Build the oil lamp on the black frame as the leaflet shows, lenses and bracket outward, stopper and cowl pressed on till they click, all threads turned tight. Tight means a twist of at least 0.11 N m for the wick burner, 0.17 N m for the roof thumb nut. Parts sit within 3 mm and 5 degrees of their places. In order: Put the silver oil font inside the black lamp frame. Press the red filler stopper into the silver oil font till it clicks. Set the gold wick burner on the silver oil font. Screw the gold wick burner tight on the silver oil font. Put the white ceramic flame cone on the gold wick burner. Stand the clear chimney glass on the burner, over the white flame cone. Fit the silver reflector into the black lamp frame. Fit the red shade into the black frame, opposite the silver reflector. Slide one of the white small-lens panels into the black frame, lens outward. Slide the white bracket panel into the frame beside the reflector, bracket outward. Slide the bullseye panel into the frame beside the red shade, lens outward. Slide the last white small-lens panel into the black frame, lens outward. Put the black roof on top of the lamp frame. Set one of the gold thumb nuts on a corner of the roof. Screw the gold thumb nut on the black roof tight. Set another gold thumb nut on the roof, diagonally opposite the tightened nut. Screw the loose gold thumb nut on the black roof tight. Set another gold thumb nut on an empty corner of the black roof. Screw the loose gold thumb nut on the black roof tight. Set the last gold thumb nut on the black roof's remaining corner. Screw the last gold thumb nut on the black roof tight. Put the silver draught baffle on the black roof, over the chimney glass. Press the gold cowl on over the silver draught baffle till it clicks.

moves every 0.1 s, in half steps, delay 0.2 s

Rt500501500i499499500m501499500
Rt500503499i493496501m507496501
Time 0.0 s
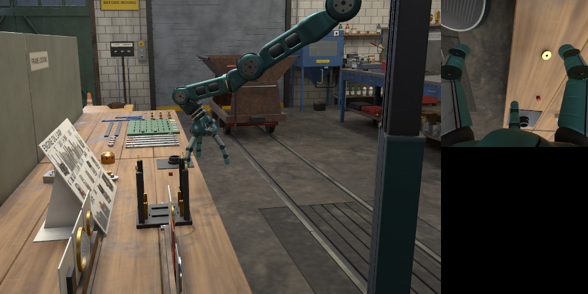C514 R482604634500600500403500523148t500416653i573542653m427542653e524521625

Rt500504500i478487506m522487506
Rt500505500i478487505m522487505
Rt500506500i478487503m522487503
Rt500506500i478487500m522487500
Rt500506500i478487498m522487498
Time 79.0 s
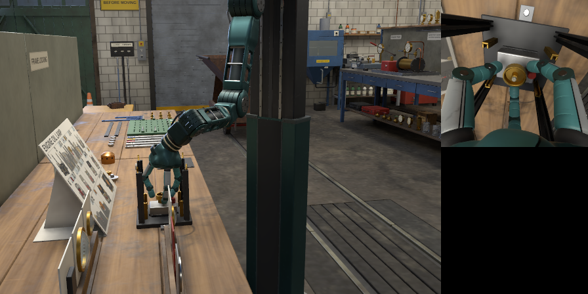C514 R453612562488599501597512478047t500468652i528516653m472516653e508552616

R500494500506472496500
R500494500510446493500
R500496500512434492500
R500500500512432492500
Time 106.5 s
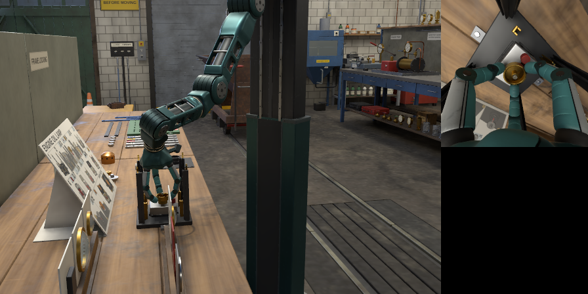C514 R453612562510599505551500414040t500472652i525514652m475515652e492539597

R503500503499400502500t500498500i502501500
R503500503498398499500
R502502501498400499500i502501500
R502502501499400502500t500499500m499500500
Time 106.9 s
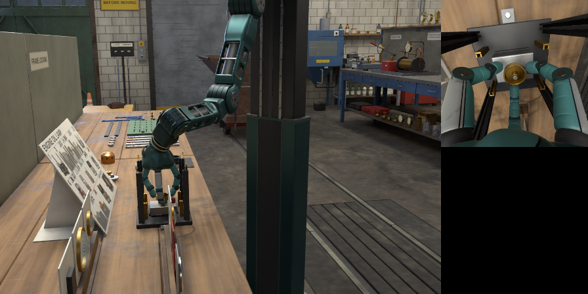C514 R453612562503599510599499483045t500469652i527515652m473515652e502548608

R502500501499400502500
R502500501498408499500
R500500500498442499500
hold
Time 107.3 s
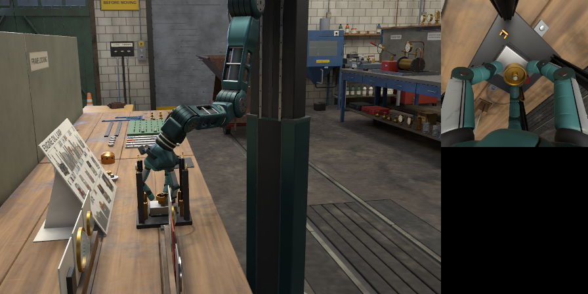C514 R453612562496599510589499546047t500468652i528516652m473516652e508552620

Rm499500500
R500502500500500500500
hold
Rt500502500i498499500m502499500
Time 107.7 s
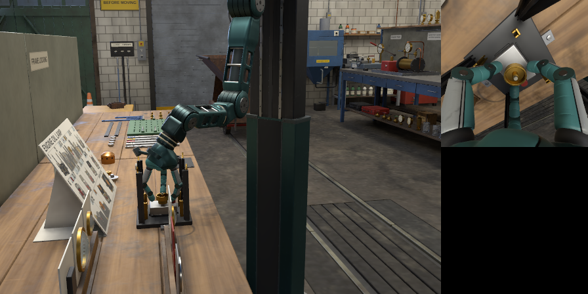C514 R453612562495599509584500554047t500468652i528516652m472516652e508553621

R501500503500504500500t500504500i496498500m504498500
R501500503500508500500
R500500500500514500500t500504500i496498500m504498500
R500500500500524500500t500501500i498499499
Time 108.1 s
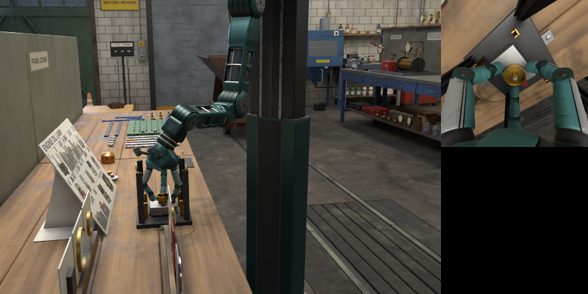C514 R453612562495599509586500551041t500472652i525514652m475515652e508553621

R500500500500552500500t500504499i494497498m506496498
R498500499500584500500t500506498i491495497m509495496
R497500497500598500500t500505498i493496498m507496497
R496500498502602501500t500506498i493496497m507496497
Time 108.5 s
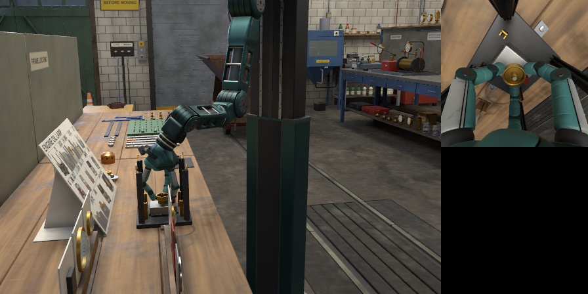C514 R454612563499600510599500515035t500474652i522513652m477513652e506551615

R498500499503600499500i491495496m508495497
R498498499501600498500t500506498
R498498499500602500500
R496500498500602500500m510494496
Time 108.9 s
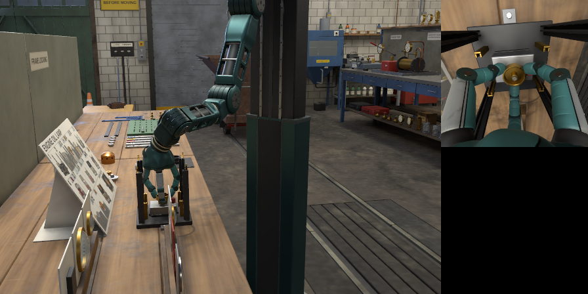C514 R453612563507599507576499435035t500475652i522513651m477513652e498545603

R496500498501602498500
R498500499501594498500
R498500499501558498500m509495496
R498498499501522498500
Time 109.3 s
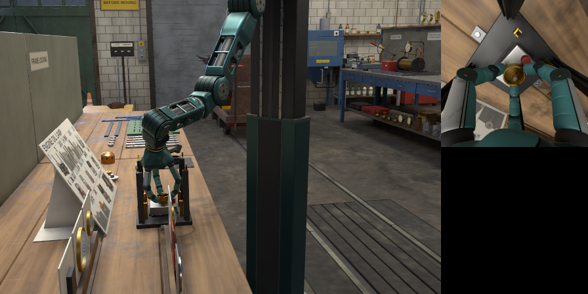C514 R453613562510599502520500402035t500474652i522513651m477513652e489537595

hold
hold
R500500500
hold
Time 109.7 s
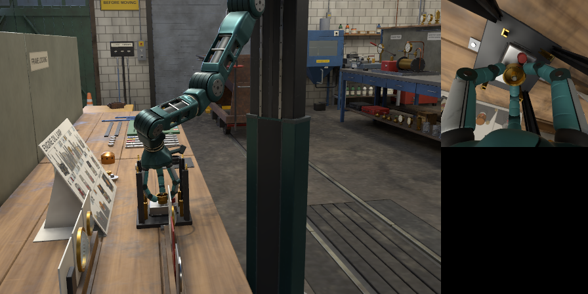C514 R453612562511599501511500401035t500474652i522513651m478513652e487535594

R498500499
hold
hold
R497498497500496500500t500505498i493496497m506497497
R497498497500492500500t500502499i498499499m502499499
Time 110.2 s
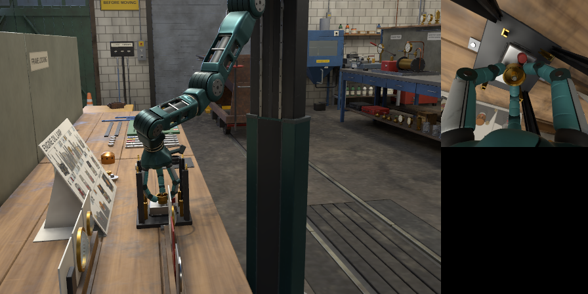C514 R453612562511599501511500401035t500474652i522513651m478513652e487535594

R498500499499486502500t500499500i501500500m499500500
R500500500499476502500t500499500i501501500
R501500498500448500500t500498500i501501500m498501500
R501500498500416500500t500498500i501501500m497501500
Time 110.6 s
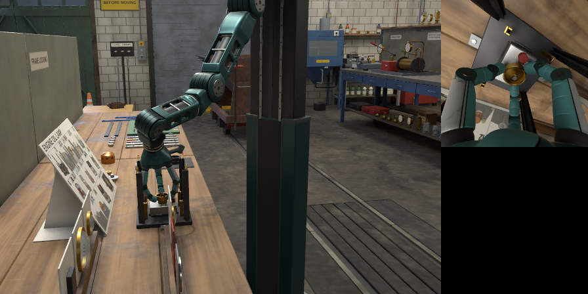C514 R453612562510599502522500403038t500473652i524514652m477513652e488536595

R502502501500402500500t500497500i502501500m497502500
R502500501500400500500t500498500
R502500501500400500500
R502500501499400502500
